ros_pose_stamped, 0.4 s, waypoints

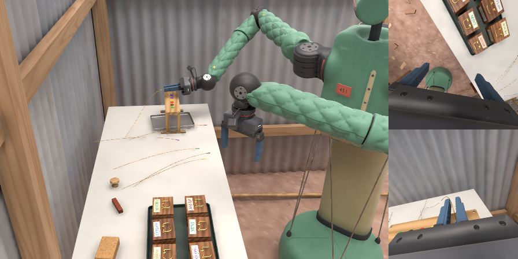R 354 -849 951, 70 -70 -14, -71 -71 0, 12. L 783 -115 1092, 0 0 -100, 0 -100 0, 110. Camera 1665 442 1740, -67 -56 -49, -65 76 0
right_pose: {position: {x: 0.3538, y: -0.8487, z: 0.9511}, orientation: {x: 0.698, y: -0.290, z: 0.605, w: 0.250}}
right_gripper: {position: 0.0124}
left_pose: {position: {x: 0.7831, y: -0.1152, z: 1.0917}, orientation: {x: -1.000, y: 0.000, z: 0.001, w: 0.001}}
left_gripper: {position: 0.1100}

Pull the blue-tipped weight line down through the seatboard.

right_pose: {position: {x: 0.3542, y: -0.8496, z: 0.9527}, orientation: {x: 0.698, y: -0.290, z: 0.605, w: 0.250}}
right_gripper: {position: 0.0094}
left_pose: {position: {x: 0.7824, y: -0.1146, z: 1.0923}, orientation: {x: -1.000, y: 0.000, z: 0.000, w: 0.001}}
